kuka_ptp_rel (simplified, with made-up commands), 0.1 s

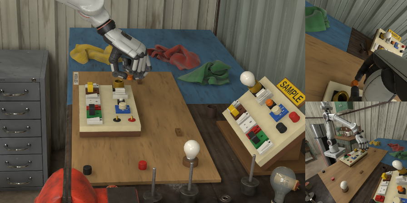R joints -1 5 112 -43 40 43, 644 -41 98, 1 1 -100, 87 -50 1, 5, tips 24 47 155, 25 84 156, 9 62 95, -14 59 85, -30 57 77. Torso joints 329. Base. Camera 56 -1556 755, 37 83 -41, 92 -38 6

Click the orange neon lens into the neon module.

PTP_REL {A1 2.25, A2 -1.79, A3 1.99, A4 1.99, A5 -1.29, A6 -2.88}
GRIP(0.0)
SET_thumb({thumb_x 0.5, thumb_y 1.3, thumb_z 0.0})
